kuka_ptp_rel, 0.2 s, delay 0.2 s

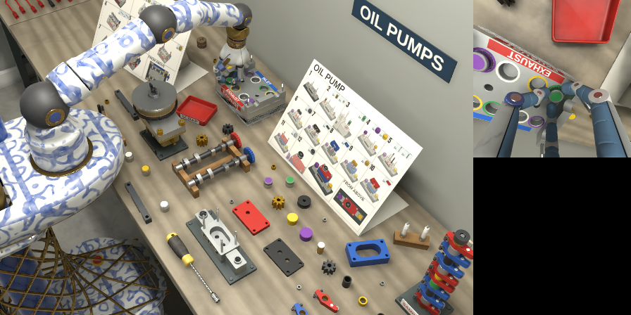R joints -6 70 11 48 -5 65 -78, 666 131 75, -6 9 -99, 1 100 9, 27, tips 0 -13 146, 23 12 146, -22 11 148. Torso joints 582. Base. Camera -84 -1035 1236, 37 56 -74, 84 -55 1

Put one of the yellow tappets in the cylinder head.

PTP_REL {A1 0.02, A2 -0.36, A3 0.02, A4 0.13, A5 0.01, A6 0.23, A7 0.03}
GRIP(25.4)
